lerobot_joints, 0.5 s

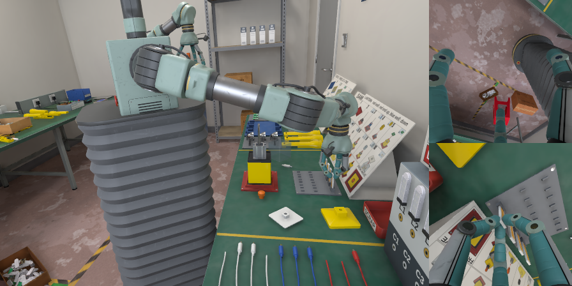R joints 69 36 -81 69 -134 96 94, 580 -285 73, 0 0 -100, -1 100 0, 3, tips 0 -8 147, 10 6 147, -8 4 147. L joints 150 82 -116 116 -136 159 -92, 304 450 432, 0 0 -100, 50 -87 0, 142, tips 0 82 147, 71 -41 147, -71 -41 147. Torso joints 430. Base. Camera -35 -911 532, 28 89 -37, 94 -33 -8
{"right_j1.pos": 68.6, "right_j2.pos": 36.4, "right_j3.pos": -81.2, "right_j4.pos": 69.5, "right_j5.pos": -133.8, "right_j6.pos": 95.9, "right_j7.pos": 93.6, "right_grip.pos": 2, "right_thumb_x.pos": 0.0, "right_thumb_y.pos": -7.8, "right_thumb_z.pos": 146.5, "right_index_x.pos": 10.0, "right_index_y.pos": 6.2, "right_index_z.pos": 147.4, "right_middle_x.pos": -8.0, "right_middle_y.pos": 3.7, "right_middle_z.pos": 146.5, "left_j1.pos": 150.2, "left_j2.pos": 82.3, "left_j3.pos": -115.7, "left_j4.pos": 116.0, "left_j5.pos": -136.4, "left_j6.pos": 158.5, "left_j7.pos": -91.8, "left_grip.pos": 100, "left_thumb_x.pos": 0.0, "left_thumb_y.pos": 82.0, "left_thumb_z.pos": 146.6, "left_index_x.pos": 71.1, "left_index_y.pos": -41.0, "left_index_z.pos": 146.5, "left_middle_x.pos": -71.1, "left_middle_y.pos": -41.0, "left_middle_z.pos": 146.5, "t1.pos": 430.3, "forward.pos": 0.0, "left.pos": 0.0, "turn_left.pos": 0.0}

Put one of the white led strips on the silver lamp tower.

{"right_j1.pos": 69.8, "right_j2.pos": 37.0, "right_j3.pos": -81.4, "right_j4.pos": 70.8, "right_j5.pos": -133.7, "right_j6.pos": 97.3, "right_j7.pos": 93.6, "right_grip.pos": 0, "right_thumb_x.pos": 0.0, "right_thumb_y.pos": 0.8, "right_thumb_z.pos": 142.7, "right_index_x.pos": -1.4, "right_index_y.pos": -2.4, "right_index_z.pos": 141.2, "right_middle_x.pos": 0.3, "right_middle_y.pos": 0.3, "right_middle_z.pos": 141.1, "left_j1.pos": 150.3, "left_j2.pos": 82.3, "left_j3.pos": -115.7, "left_j4.pos": 116.1, "left_j5.pos": -136.5, "left_j6.pos": 158.6, "left_j7.pos": -91.8, "left_grip.pos": 100, "left_thumb_x.pos": 0.0, "left_thumb_y.pos": 82.0, "left_thumb_z.pos": 146.6, "left_index_x.pos": 71.1, "left_index_y.pos": -41.0, "left_index_z.pos": 146.5, "left_middle_x.pos": -71.1, "left_middle_y.pos": -41.0, "left_middle_z.pos": 146.5, "t1.pos": 430.3, "forward.pos": 0.1, "left.pos": 0.1, "turn_left.pos": 0.0}
